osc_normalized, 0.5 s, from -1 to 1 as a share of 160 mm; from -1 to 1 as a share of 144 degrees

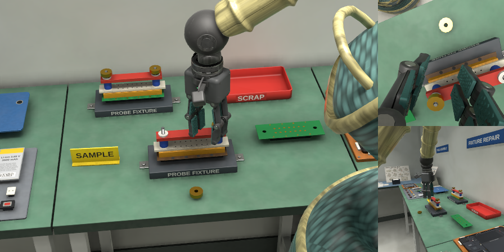R 617 -102 136, -1 0 -100, 92 39 0, 43. Camera -243 524 963, 66 -44 -61, -57 -82 -3

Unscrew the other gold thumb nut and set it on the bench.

[0.167, -0.282, -0.024, -0.003, 0.001, -0.372, 0.24]
